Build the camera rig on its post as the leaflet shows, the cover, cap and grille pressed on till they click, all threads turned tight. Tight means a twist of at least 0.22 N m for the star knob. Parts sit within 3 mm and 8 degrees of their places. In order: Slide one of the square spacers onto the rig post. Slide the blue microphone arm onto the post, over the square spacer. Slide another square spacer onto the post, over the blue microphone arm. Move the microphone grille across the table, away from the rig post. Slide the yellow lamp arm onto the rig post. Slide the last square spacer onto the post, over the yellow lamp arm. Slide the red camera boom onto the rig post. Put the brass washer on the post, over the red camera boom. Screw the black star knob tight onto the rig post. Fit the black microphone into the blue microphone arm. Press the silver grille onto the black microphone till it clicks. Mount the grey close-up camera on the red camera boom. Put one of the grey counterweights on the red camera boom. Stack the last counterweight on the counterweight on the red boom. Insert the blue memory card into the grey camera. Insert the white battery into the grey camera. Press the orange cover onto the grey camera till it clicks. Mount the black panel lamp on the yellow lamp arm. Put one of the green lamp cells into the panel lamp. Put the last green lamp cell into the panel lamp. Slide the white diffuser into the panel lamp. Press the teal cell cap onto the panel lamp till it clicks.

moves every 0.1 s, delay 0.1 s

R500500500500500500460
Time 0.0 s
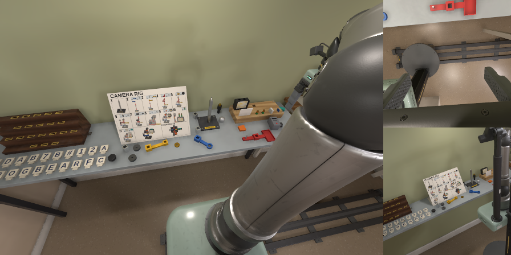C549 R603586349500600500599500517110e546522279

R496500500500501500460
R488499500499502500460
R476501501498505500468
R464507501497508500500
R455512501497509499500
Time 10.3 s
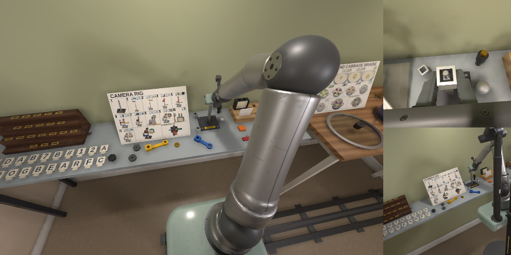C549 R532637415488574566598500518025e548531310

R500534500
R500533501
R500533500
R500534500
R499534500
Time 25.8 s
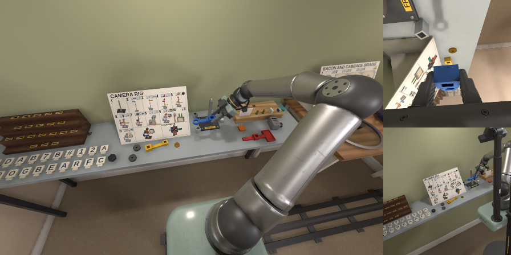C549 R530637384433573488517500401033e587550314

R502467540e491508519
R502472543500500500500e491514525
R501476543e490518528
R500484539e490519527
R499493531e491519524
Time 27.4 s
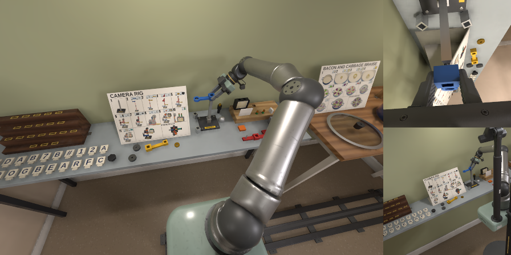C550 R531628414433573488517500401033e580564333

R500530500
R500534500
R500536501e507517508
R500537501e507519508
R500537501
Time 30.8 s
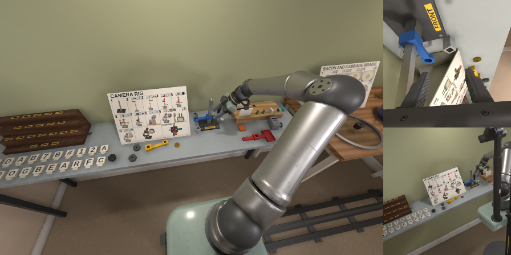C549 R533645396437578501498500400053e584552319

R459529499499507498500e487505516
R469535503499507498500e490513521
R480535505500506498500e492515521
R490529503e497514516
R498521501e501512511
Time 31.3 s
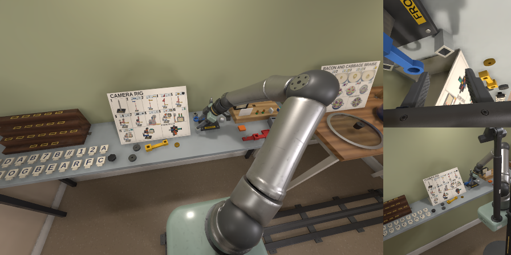C550 R514661395441581508485500401053e577555327

R500510500e502506504
Re501501501
hold
hold
R500508500500501499500
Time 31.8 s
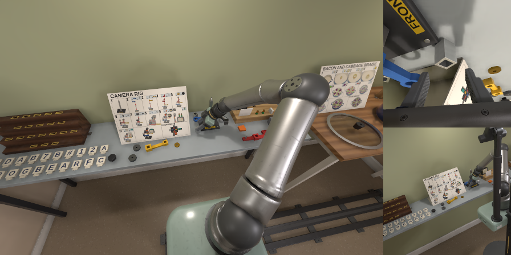C549 R513667395442581509485500401053e578558330

R499515501
R499519501
R500520500
R500517500
R500511500
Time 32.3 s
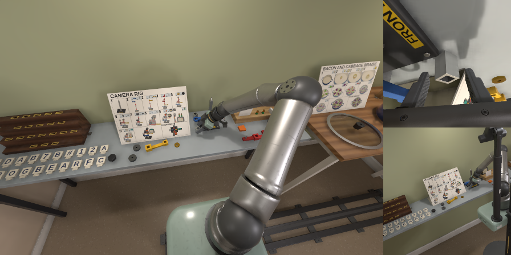C549 R513675395442581509484500401053e578563334

R500505500
hold
hold
R500500500500500500460
R500500500500500500460
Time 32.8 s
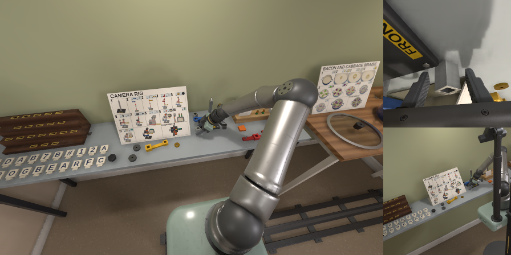C549 R513678395442581510484500401053e578565335

R500500500500500500464
hold
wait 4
R500489500
R501477499500501500500
R503464497500504500500e499475479
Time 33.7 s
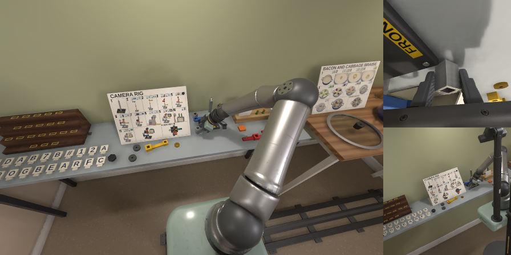C550 R513676395442581510484500401035e578564334

R507455496500507501500
R511450494500509501500
R514449495500510500500
R517449499500510500500
R518449505499510500500
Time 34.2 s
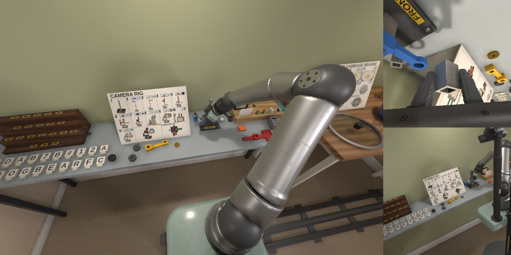C549 R517651393444581518470501405035e575545318

R518451513499510500500e487479475
R518453520500510500500
R517458528500510501500
R515463535500510501500
R511475535500509500500
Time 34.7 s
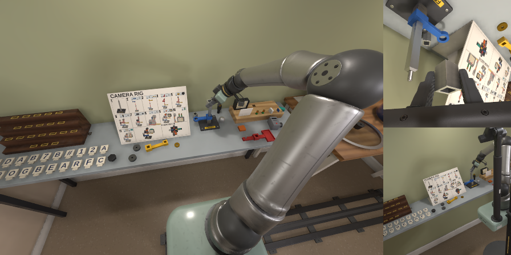C549 R527625402448581528452500412035e568535306

R508487530501507500500
R504500519501504500500
R502509508
R500508502
hold
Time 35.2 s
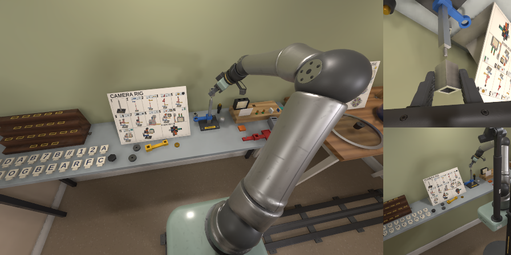C549 R531619414451581533443500418035e567537312

hold
R500507500500501500500
R501516500
R500517500
R500515500
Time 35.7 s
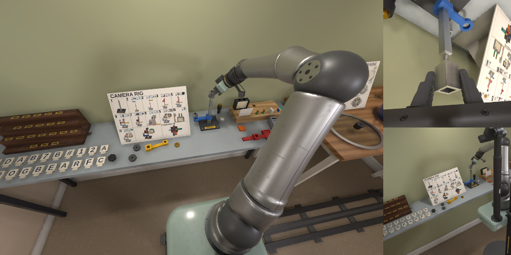C549 R531624415452581534442500418035e568538313

R500518500e508508506
R500522500
R500528500
R500531500
R500533500
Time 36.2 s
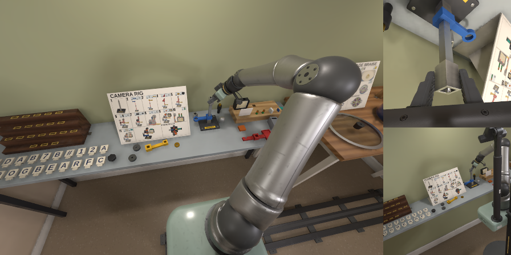C549 R531635415452581534442500418035e571543317

R500533500
R500533500
R500531500
R500526500
R500519500
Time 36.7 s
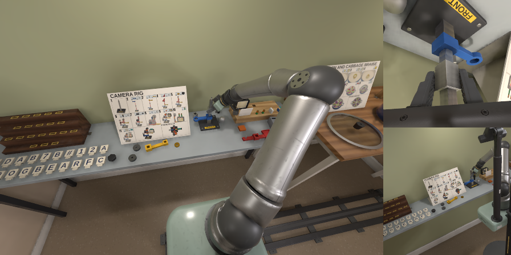C550 R531653414452581534442500418035e576551324

R500510500
hold
hold
R500500500500500500510
R500500500500500500508
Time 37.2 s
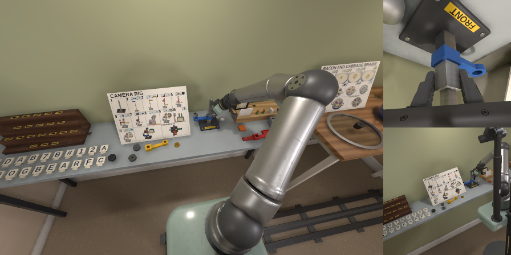C549 R531658414452581534442500418035e577554327

hold
hold
R503496498
R507488495e505493490
R512480492500499499500
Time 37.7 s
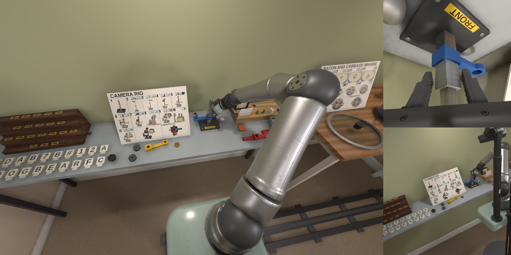C550 R532657414452581534442500418043e577553326

R516477490498498497500
R518480494496497495511
R522490502494496491500
R524501508492494488500
R523510513492493486500
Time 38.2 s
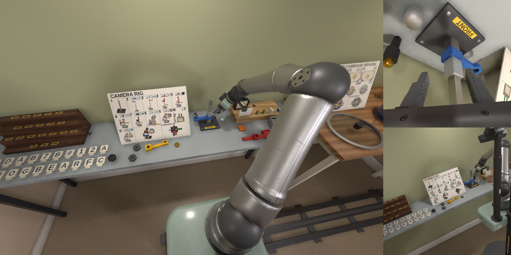C549 R542649412459588526447500415054e573547321

R522518514492493485500
R519523513492493485500
R515527511492493484500
R512529509493493484500
R509528506494494485500e483520522
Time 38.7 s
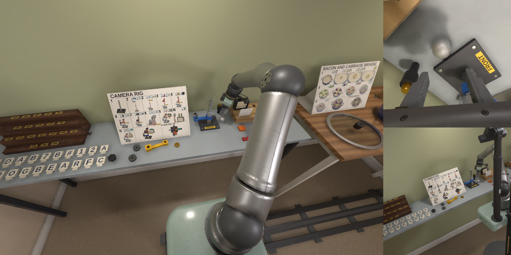C549 R553660419483598507459500409054e563555335

R507525502495495487500
R504518500497496490500
R500508500
hold
hold
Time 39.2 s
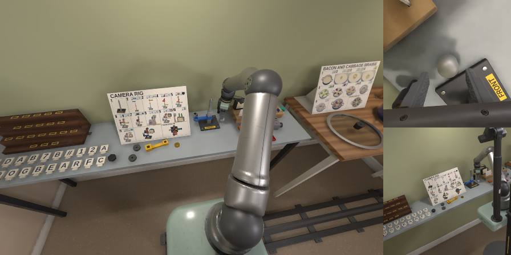C549 R555669420500600500466500406054e556562343

hold
R500507499
R500514499
R499518499
R499518499
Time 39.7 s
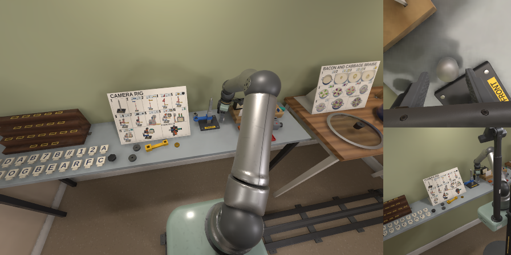C550 R555673419500600500466500406054e556563344

R500515500
R500510501
R500505500
hold
hold
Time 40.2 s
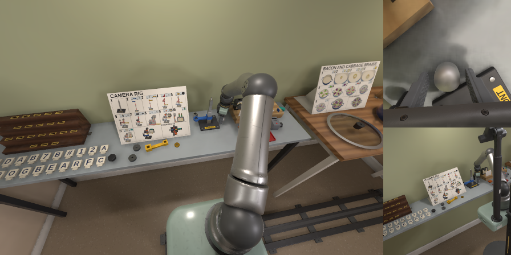C549 R555679419500600500466500406054e556567346

R500500500500500500460
R500500500500500500460
R500500500500500500460
R500500500500500500490
R500499500500500500490
R500499500500500500490
R500500500
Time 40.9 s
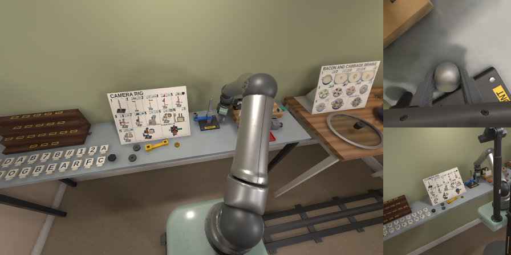C549 R555679419500600500466500406036e556567346

hold
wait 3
R500489500
R500477500500498500500
R500463498500492500500
R499454495499486500500
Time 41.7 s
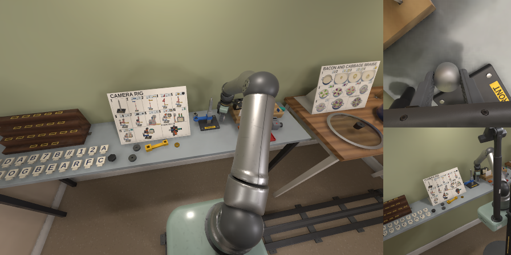C549 R555674419500600500467501406036e556564344

R498450488499484500500e505472477
R496454480500484500500e505469472
R495467471500485500500
R492481465499486500500
R491499460499486501500
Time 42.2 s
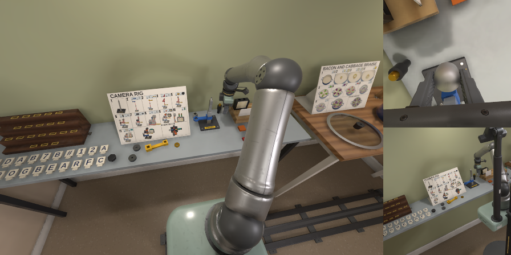C549 R553650410501600501495501400036e557548331

R491515455499484501500
R492528457500483500500
R493536462500483500500
R494541469499484500500e507506505
R495543477499485500500e508512512
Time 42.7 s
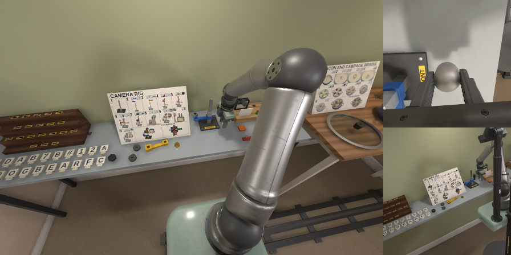C549 R549660388500600500525500403036e557540321

R497536487500489500500e505513515
R499526495500494500500
R500513499
R500504500500499500500
hold
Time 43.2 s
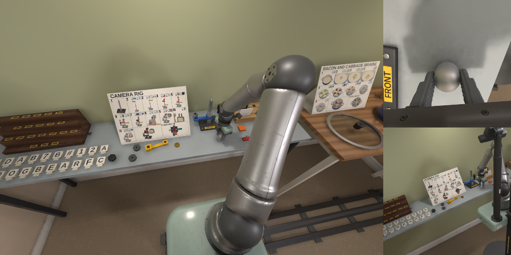C550 R547677381500600500542500409036e560546327

hold
R500505501
R500509500
R500507500501500500500
hold
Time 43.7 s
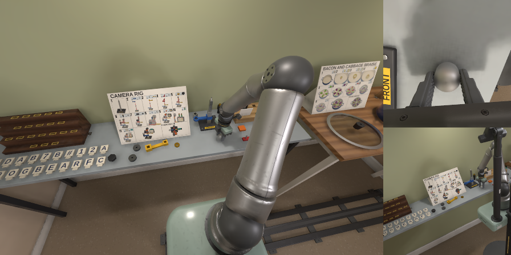C550 R548679381500600500542500409036e560547328

hold
hold
R500500500500500500510
R500501500500500500509
hold
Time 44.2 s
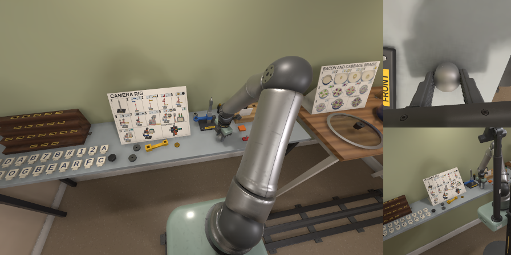C549 R547679381500600501542501409045e559547329

R500500500
R500494500
R500485500
R499476499499501501500
R497470499499501502500
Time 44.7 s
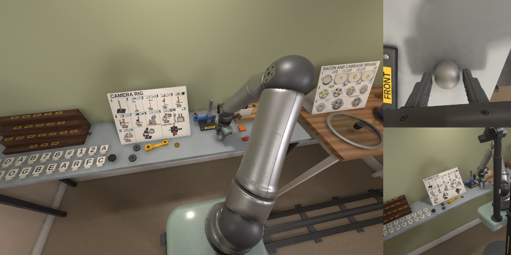C550 R547676381500600501542501409045e559546327

R488471498498500504505
R474476496497500507500
R461482494495501510500e504497494
R452487492495501511500e504501499
R447492491495501512500
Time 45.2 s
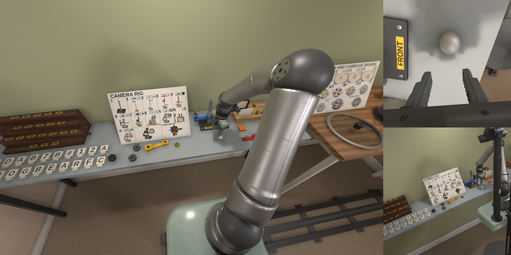C549 R537662379490599495541500409045e560540320

R445495490494501513500
R445497490494501513500
R444499490494501513500
R444501490495501513500e503514517
R445502491495501513500e504517518
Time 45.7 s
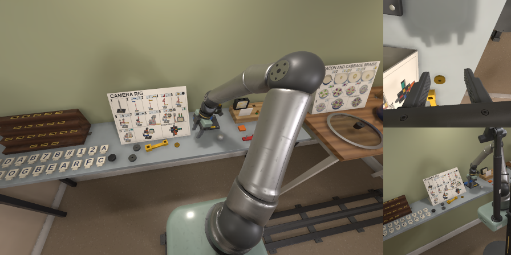C549 R506659374467593486539500408050e559543324

R446502491495501513500e501519520
R445503491495501513500e499521522
R446505491496501510500e493520522
R447507491498501505500e481515519
R447508492
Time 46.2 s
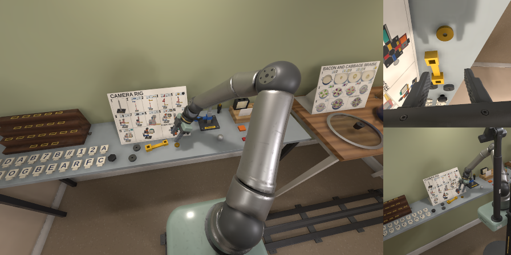C550 R476661368447582478538500407050e558554335

R449509492
R451511492
R453513492
R461514494
R474513496
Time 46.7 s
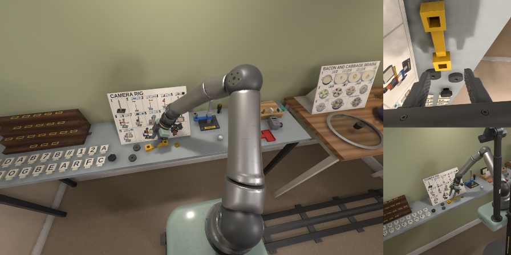C549 R448667364446581478537500407050e539559343

R486510498
hold
hold
hold
hold
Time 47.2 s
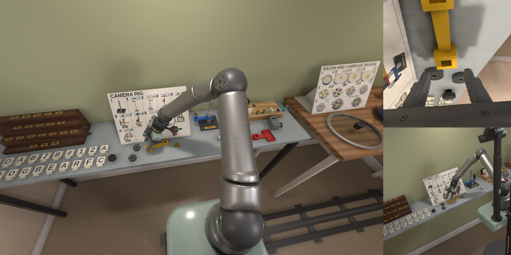C549 R440671362446581478537500407050e532562345

R500506500
R500512500
R500516501
R500516500
R500513500
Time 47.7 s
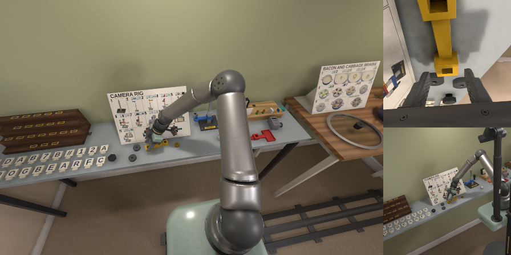C549 R440675363446581478537500407050e532565347

R499509500500500501500
R500505500
hold
R500500499
R500500499500500500460
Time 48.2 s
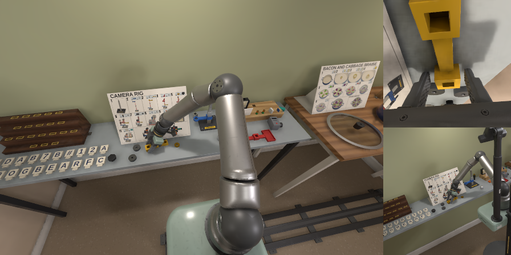C549 R440680363445581478537500407050e532569349

R500500500500500500460
R500500500500500500460
R500500500500500500490
R500500500500500500490
R500500500500500500490
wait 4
R500490500e503495497
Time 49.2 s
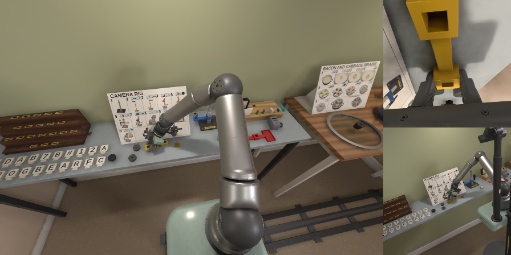C549 R440680362445581478537500407033e532569349

R501479501e505487492
R506467504500501500500e509478487
R512460507500503500500e515473482
R521459511500504500500e520473480
R528461516500504500500e523476480
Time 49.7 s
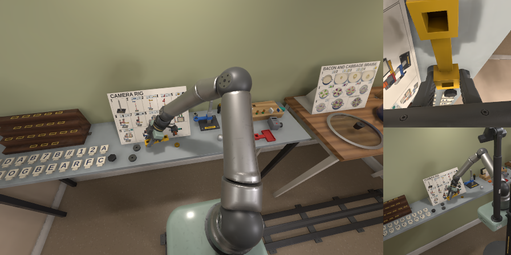C550 R443666364445581480535501406033e536560343

R532464519499504500500e524480482
R535468520499503500500e524483483
R537471522500503500500e523486483
R538473522500504500500e521488483
R539474522500504500500e520491485
